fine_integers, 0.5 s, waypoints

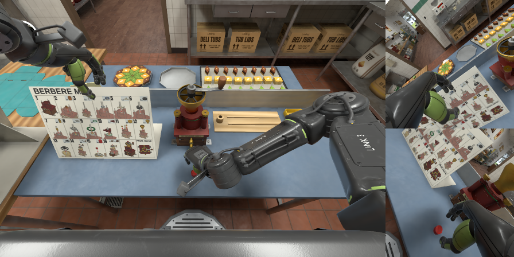R 308 -5 73, 0 0 -100, 86 51 0, 46, tips 15 16 124, 23 77 126, 6 77 125, -10 40 66, -21 39 60. L 430 267 342, 0 0 -100, -100 1 0, 43, tips 15 -18 124, 24 -75 126, 6 -76 125, -10 -40 66, -22 -39 59. Base. Head 0 54. Camera 96 2 618, 58 0 -81, 0 -100 0
30787,-548,7268,15473,27285,-31,4646,1532,1583,12410,2319,7743,12570,633,7713,12496,-1007,4025,6611,-2094,3900,5956,43017,26698,34175,22129,-22288,-42,4270,1507,-1784,12444,2364,-7516,12556,626,-7593,12481,-1006,-3989,6626,-2171,-3929,5916,0,0,0,16,9491

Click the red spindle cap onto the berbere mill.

30865,-480,4575,15646,27198,-40,4685,1535,1687,12411,2368,7592,12521,633,7606,12494,-1011,3978,6579,-2061,3911,5962,43014,26686,34194,22136,-22302,-50,4303,1577,-1727,12438,2366,-7503,12555,623,-7588,12485,-1008,-3994,6642,-2152,-3927,5916,-19,-10,5,15,9491
